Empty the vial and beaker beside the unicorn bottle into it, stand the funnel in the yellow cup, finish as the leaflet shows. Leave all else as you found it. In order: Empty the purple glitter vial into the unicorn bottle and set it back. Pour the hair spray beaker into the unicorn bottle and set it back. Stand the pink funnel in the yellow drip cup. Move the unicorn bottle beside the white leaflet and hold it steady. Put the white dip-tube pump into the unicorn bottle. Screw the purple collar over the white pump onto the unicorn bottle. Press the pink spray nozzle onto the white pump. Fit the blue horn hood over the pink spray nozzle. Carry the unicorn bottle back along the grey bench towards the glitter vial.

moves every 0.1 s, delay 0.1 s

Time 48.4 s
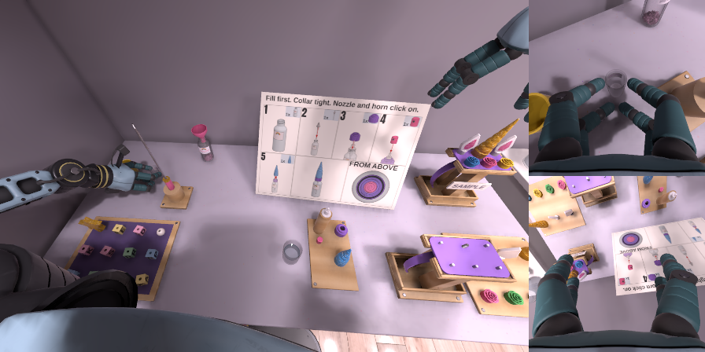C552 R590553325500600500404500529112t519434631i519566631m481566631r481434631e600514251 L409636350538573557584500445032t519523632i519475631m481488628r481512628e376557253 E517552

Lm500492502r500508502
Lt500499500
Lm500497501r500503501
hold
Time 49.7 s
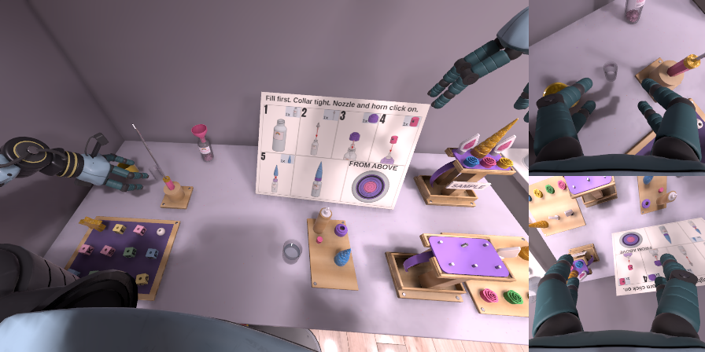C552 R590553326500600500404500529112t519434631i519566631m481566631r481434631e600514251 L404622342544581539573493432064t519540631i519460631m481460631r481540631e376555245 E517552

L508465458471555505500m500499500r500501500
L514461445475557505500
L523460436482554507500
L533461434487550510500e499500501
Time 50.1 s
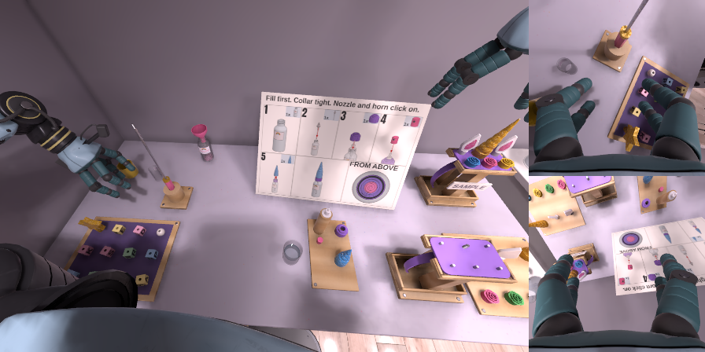C552 R590553325500600500404500529112t519434631i519566631m481566631r481434631e600514251 L407612327546588488528473408065t519541631i519459631m481459631r481541631e377554257 E517552

L546465438493544513500e500501500
L558469444497538516500
L569476453500532517500
L576482461502528516500
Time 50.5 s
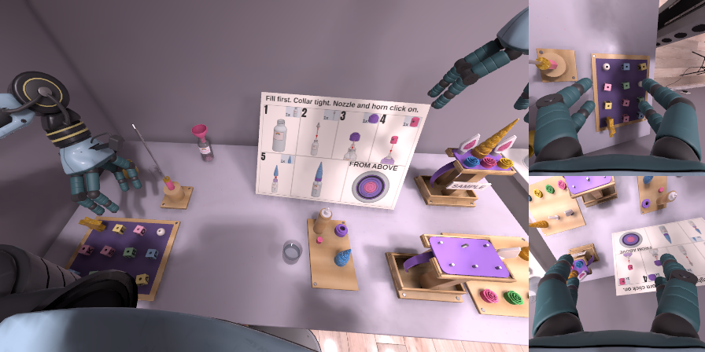C552 R590553325500600500404500529112t519434631i519566631m481566631r481434631e600514251 L420602309522591465489467406065t519541631i519459631m481459631r481541631e376554258 E517552

L582491470502524513500
L584498477502521508500
L586506483501516501500
L586512487501512494500e538506571
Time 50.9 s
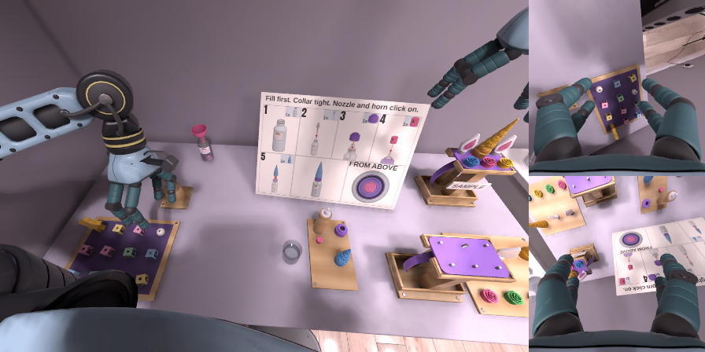C552 R590553325500600500404500529112t519434631i519566631m481566631r481434631e600514251 L444599300500594465470466411065t519541631i519459631m481459631r481541631e380554274 E517552

L585518489501507485500e535508554
L584523491502503478500e530508540
L582527493502498470500
L579531494502495464500
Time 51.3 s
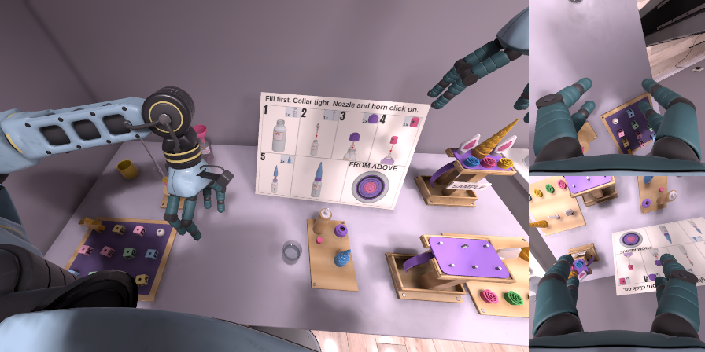C552 R590553325500600500404500529112t519434631i519566631m481566631r481434631e599514251 L470605298509594466459472413065t519541631i519459631m481459631r481541631e391557293 E517552

L575533495503493460500
L569534496503493460500
L557531495503493466500
L543527495502495474500
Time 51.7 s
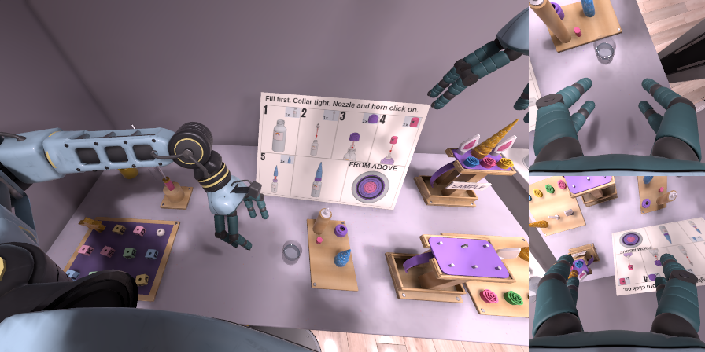C552 R590553325500600500404500529112t519434631i519566631m481566631r481434631e600514251 L494615297546583469457491410065t519541631i519459631m481459631r481541631e394562296 E517552

L527518495502496484500
hold
L506504498
hold
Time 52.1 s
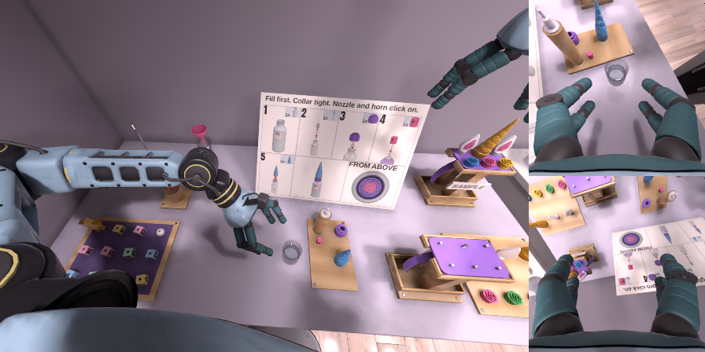C552 R590553325500600500404500529112t519434631i519566631m481566631r481434631e600514251 L503621296561575473460499408065t519541631i519459631m481459631r481541631e395568296 E517552

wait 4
L500500499
hold
hold
L505511497
L511521494
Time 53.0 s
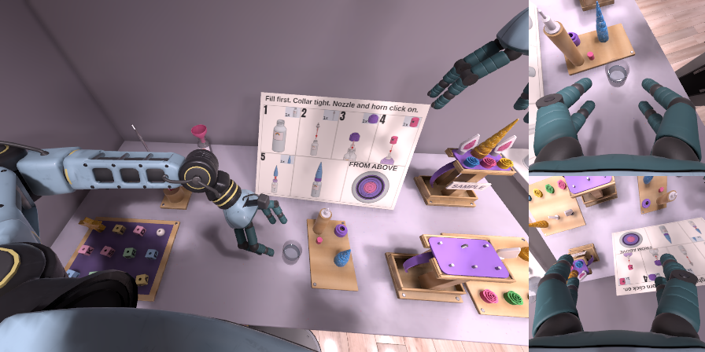C552 R590553325500600500404500529112t519434631i519566631m481566631r481434631e600514251 L503621296561574473460500408065t519541631i519459631m481459631r481541631e395568296 E517552

L516530491
L519533490e520518513
L519532490e520516513
L517528491
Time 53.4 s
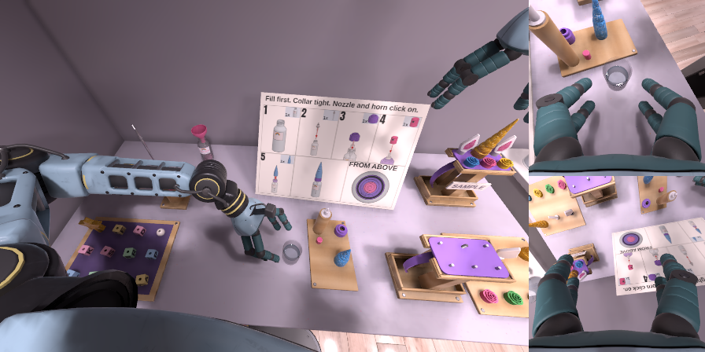C552 R590553325500600500404500529112t519434631i519566631m481566631r481434631e600514251 L507629294561574473460500408065t519541631i519459631m481459631r481541631e399572299 E517552

L511519493
hold
hold
Lt500494500i500506500m500506500r500494500
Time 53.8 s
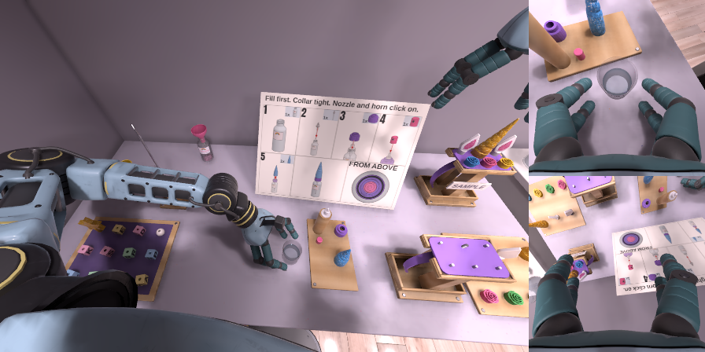C552 R590553325500600500404500529112t519434631i519566631m481566631r481434631e599514251 L511636292561574473460500408065t519541631i519459631m481459631r481541631e404575302 E517552

Lt500488500i500512500m500512500r500488500
Lt500488500i500512500m500512500r500488500
Lt500488500i500512500m500512500r500488500
Lt500495500i500505500m500505500r500495500
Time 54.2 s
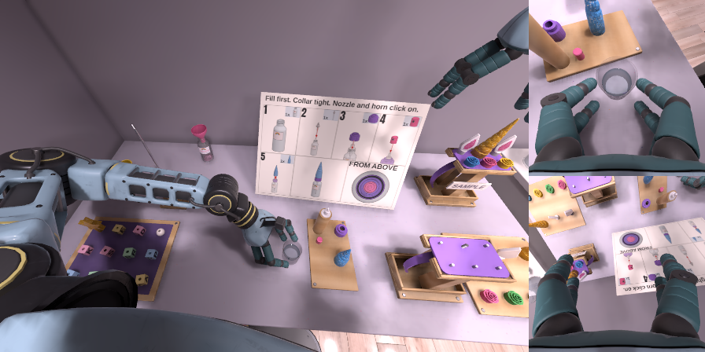C552 R590553325500600500404500529112t519434631i519566631m481566631r481434631e600514251 L511636292561574473460500408047t519531631i519468631m481468631r481532631e404576302 E517552

Lt500496499i500506499m500506499r500494499
Lt500493498i500513497m500510497r500490497
Lt500490497i500518495m500515496r500485496
Lm500512496r500488496
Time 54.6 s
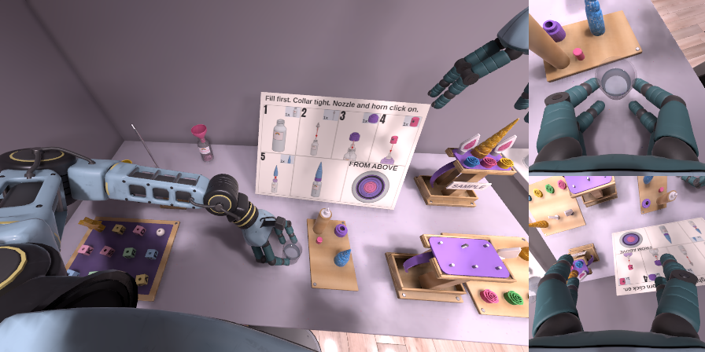C552 R590553325500600500404500529112t519434631i519566631m481566631r481434631e600514251 L511636292561574473460500408040t519527631i519471631m481476630r481524630e404576302 E517552

Lt500487497i500520495m500510497r500490497
hold
Lr500497500
Lt500488497m500501500
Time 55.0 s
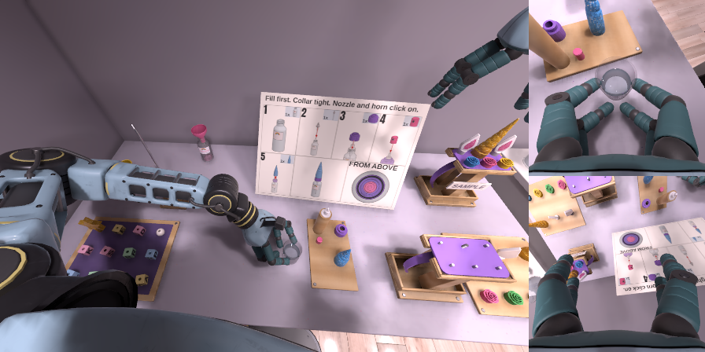C552 R590553325500600500404500529112t519434631i519566631m481566631r481434631e600514251 L511636292561574473460500408038t519526631i519472631m481489627r481511627e404576302 E517552

hold
hold
L500488500500499500500
L498476503499497500500
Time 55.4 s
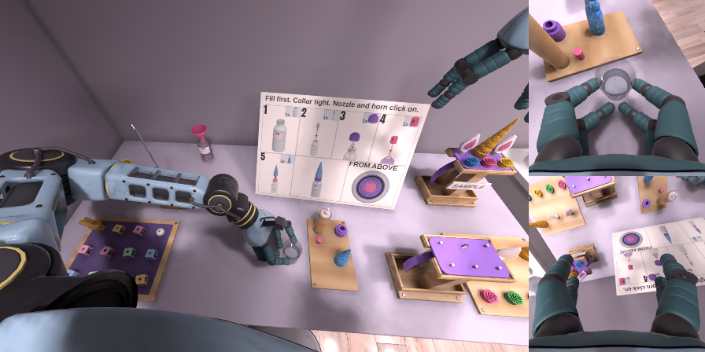C552 R590553325500600500404500529112t519434631i519566631m481566631r481434631e600514251 L511636292561574473460500408038t519526631i519472631m481490627r481510627e404576302 E517552

L494467514496489502500
L487465527493480504500
L481466541490470506500
L476467550488463508500
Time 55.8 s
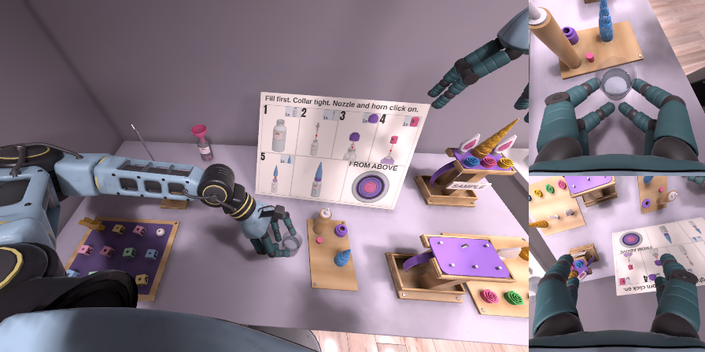C552 R590553325500600500404500529112t519434631i519566631m481566631r481434631e599514251 L510628295562574477469496405038t519526631i519472631m481490627r481510627e401572301 E517552

L473469556486459508500
L470470558486457509500
L469471558486456508500
L468472558487456508500
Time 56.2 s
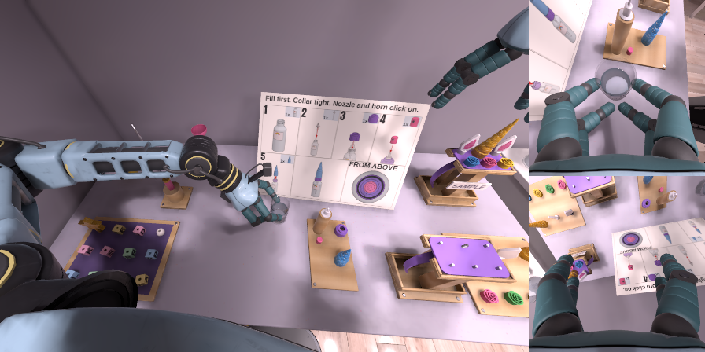C552 R590553325500600500404500529112t519434631i519566631m481566631r481434631e600514251 L502618312562578492510482402038t519526631i519472631m481490627r481510627e395566296 E517552

L466473557488455507500
L465474556488455507500
L463475555489454506500
L461477554489454505500e498489499
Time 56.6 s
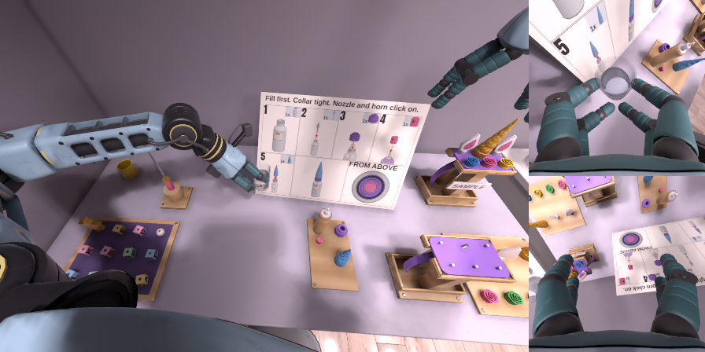C552 R590553325500600500404500529112t519434631i519566631m481566631r481434631e600514251 L492610331556583509555471421038t519526631i519471631m481490627r481510627e392561294 E517552

L459478554490454503500e498489499
L456480553490454502500
L454482551491454500500
L452484549492454499500
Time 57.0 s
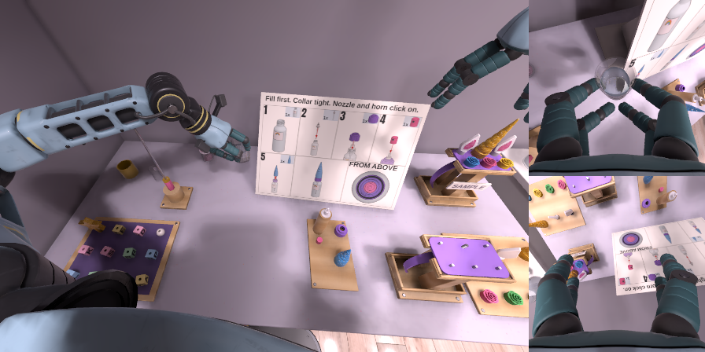C552 R590553325500600500404500529112t519434631i519566631m481566631r481434631e600514251 L479603348544587523586467460038t519526631i519471631m481490627r481510627e391558293 E517552

L452489545493455497500
L453494539495458497500
L462505529496467497500
L474512519498478498500
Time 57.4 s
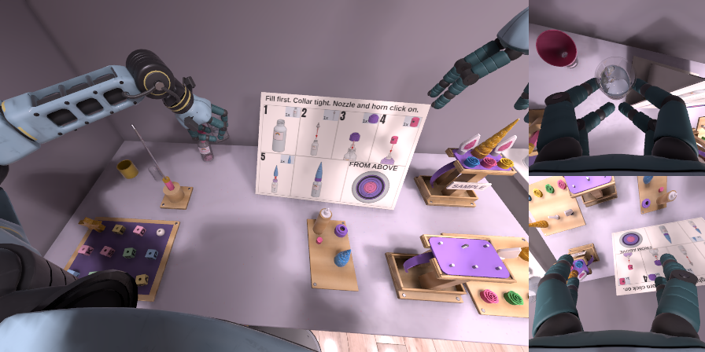C552 R590553325500600500404500529112t519434631i519566631m481566631r481434631e600514250 L464599363533588533593463507038t519526631i519471631m481490627r481510627e390557292 E517552

L486513509499488499500
hold
L498504500
hold
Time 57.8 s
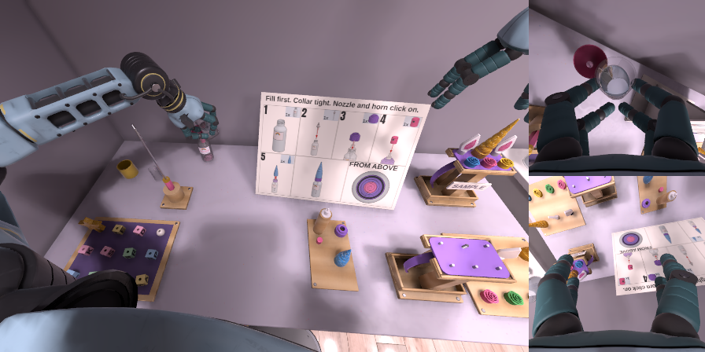C552 R590553325500600500404500529112t519434631i519566631m481566631r481434631e600514250 L458603368528588537589461526038t519526631i519471631m481490627r481510627e390558291 E517552

L500500499
hold
hold
hold
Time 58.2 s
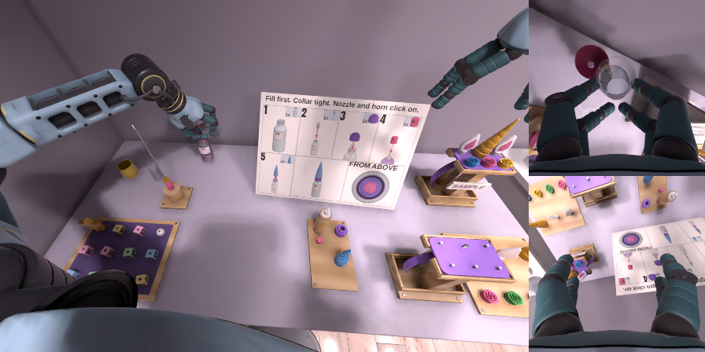C552 R590553325500600500404500529112t519434631i519566631m481566631r481434631e600514250 L457603368527589538588461526038t519526631i519471631m481490627r481510627e390558291 E517552

hold
hold
hold
hold
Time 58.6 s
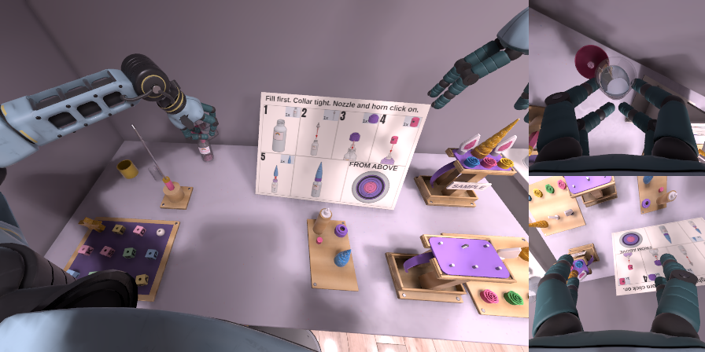C552 R590553325500600500404500529112t519434631i519566631m481566631r481434631e600514250 L457603368527589538588461526038t519526631i519471631m481490627r481510627e390558291 E517552

hold
L501498498497500495500
L501496497494500491500
L501496497491500487500
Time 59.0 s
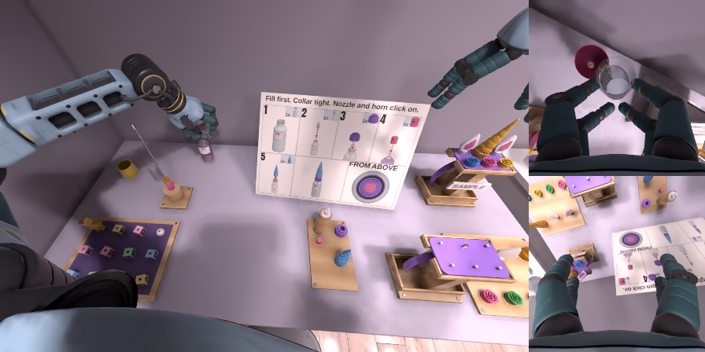C552 R590553325500600500404500529112t519434631i519566631m481566631r481434631e600514250 L457603368528588537588461526038t519526631i519471631m481490627r481510627e390558291 E517552

L500496497491500486500
L499496498491500486500
L499496499492500487500
L498497499492500488500
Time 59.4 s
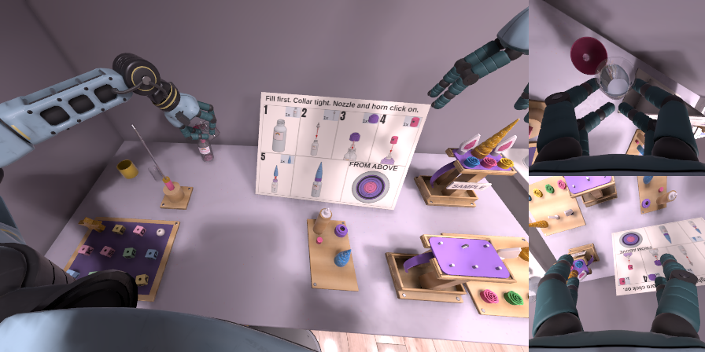C552 R590553325500600500404500529112t519434631i519566631m481566631r481434631e600514250 L458602367540587529582452530038t519526631i519471631m481490627r481510627e389558290 E517552

L498498500493500489500
L498498500493500490500
L499497500494500490500
L498497500494500490500
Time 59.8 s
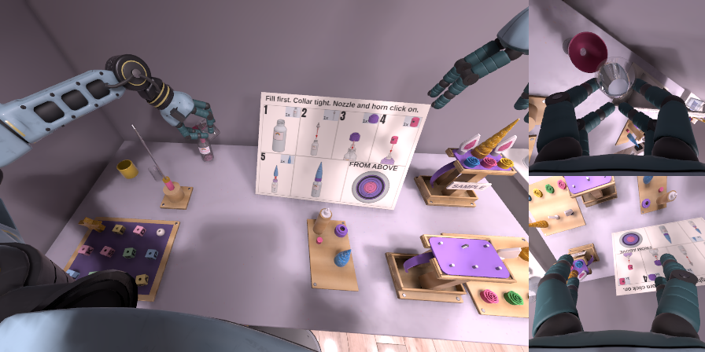C552 R590553325500600500404500529112t519434631i519566631m481566631r481434631e600514250 L457602367551583522576445535038t519526631i519471631m481490627r481510627e389558290 E517552

L498498500494500490500
L498498500494500491500
L498498501494500491500
L498497501494500491500
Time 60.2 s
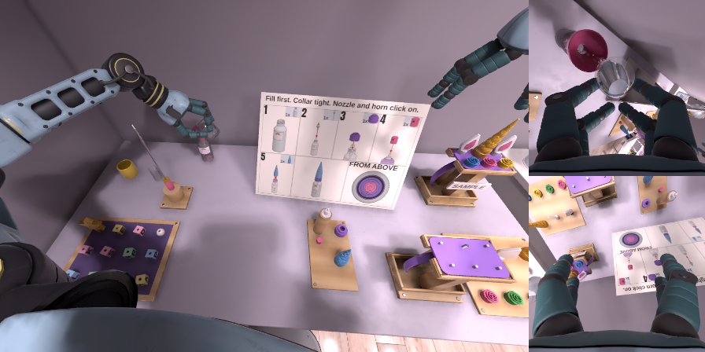C552 R590553325500600500404500529112t519434631i519566631m481566631r481434631e600514250 L457601367560579516570439539038t519526631i519471631m481490627r481510627e389559290 E517552

L498497501494500490500
L498497500494500490500
L498498500494500490500
L497498501493500490500
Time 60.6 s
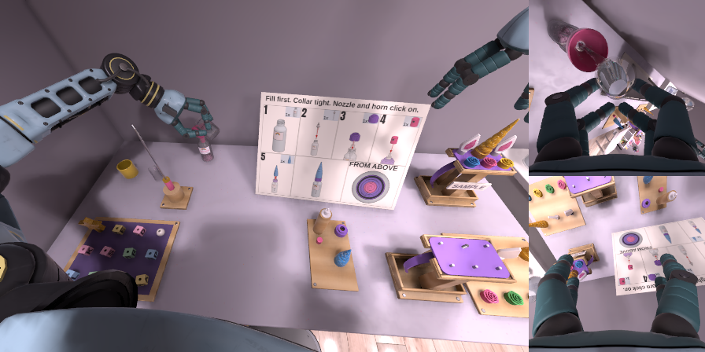C552 R590553325500600500404500529112t519434631i519566631m481566631r481434631e600514250 L456600368567573511563435543038t519526631i519471631m481490627r481510627e390560291 E517552

L497498501493500490500
L497498501493500490500
L497498501493499490500
L497498501493500490500
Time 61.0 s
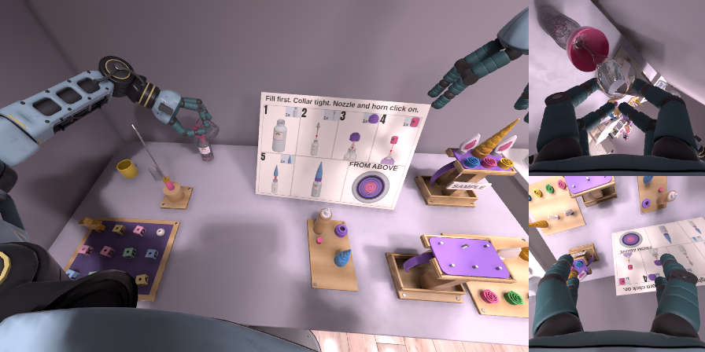C552 R590553325500600500404500529112t519434631i519566631m481566631r481434631e600514250 L456600368575566506556432548038t519526631i519471631m481490627r481510627e391561292 E517552

L497497502494500489500
L496497501494500489500e506503508
L496498502494500489500
L496497501493500489500
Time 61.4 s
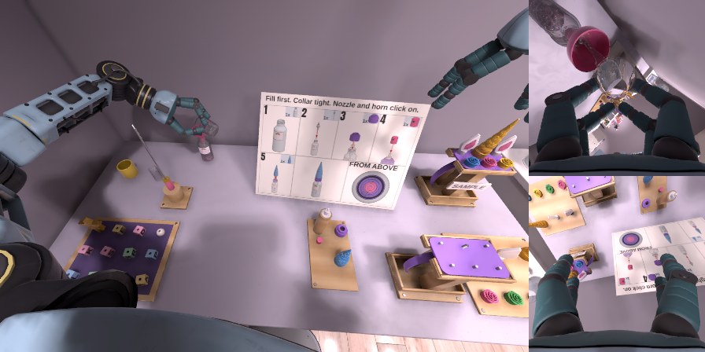C552 R590553325500600500404500529112t519434631i519566631m481566631r481434631e600514250 L455599369582557501548430553038t519526631i519471631m481490627r481510627e392563293 E517552

L497498501493500490500
L496498501493500489500
L496497502492500489500
L496497502492500488500
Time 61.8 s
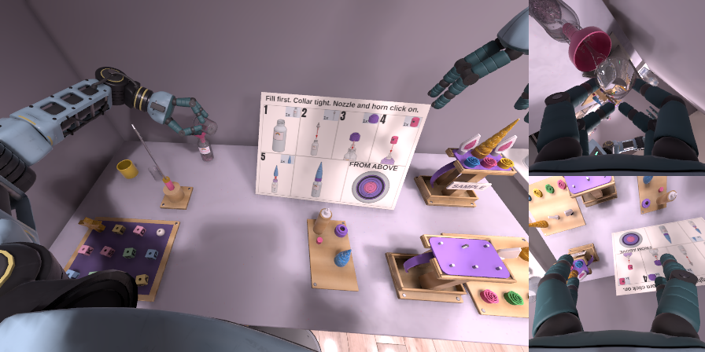C552 R590553325500600500404500529112t519434631i519566631m481566631r481434631e600514250 L454599370588547497540429558038t519526631i519471631m481490627r481510627e394564295 E517552

L495497502492500488500
L495498502492500487500
L495497502492500488500
L497498501494500491500
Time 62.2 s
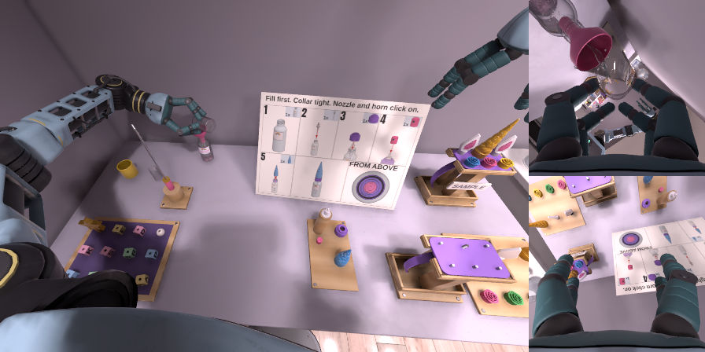C552 R590553325500600500404500529112t519434631i519566631m481566631r481434631e600514250 L452598371593535494531430564038t519526631i519471631m481490627r481510627e397567298 E517552

hold
hold
hold
hold
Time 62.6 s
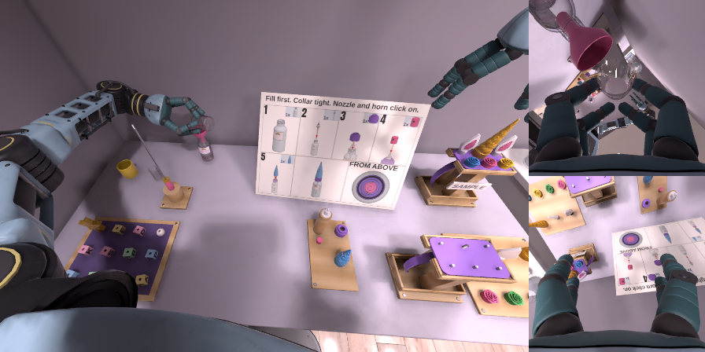C552 R590553325500600500404500529112t519434631i519566631m481566631r481434631e600514250 L451597371596527492525431568038t519526631i519471631m481490627r481510627e399568300 E517552

hold
hold
hold
L501498498
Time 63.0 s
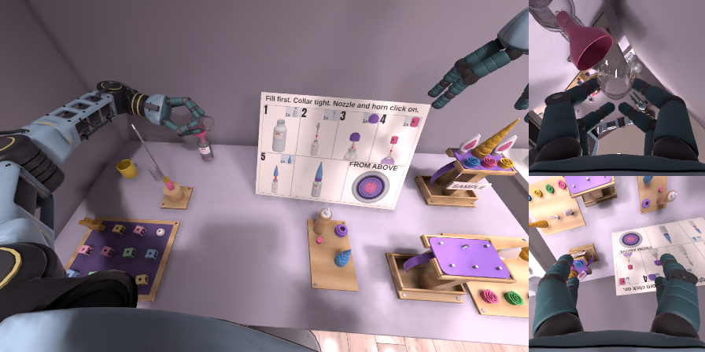C552 R590553325500600500404500529112t519434631i519566631m481566631r481434631e600514250 L451597371596527492525431568038t519526631i519471631m481490627r481510627e399569300 E517552

hold
hold
hold
hold
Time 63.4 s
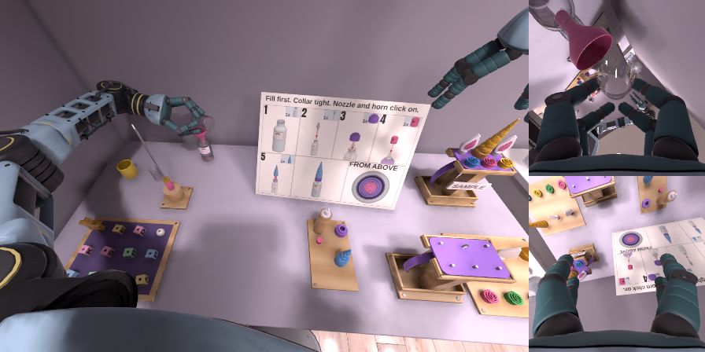C552 R590553325500600500404500529112t519434631i519566631m481566631r481434631e600514250 L451597371596527492525431568038t519526631i519471631m481490627r481510627e399568300 E517552

L506497495508500511500
L511495492515500522500
L516492487519502527500
L520491482520506524500
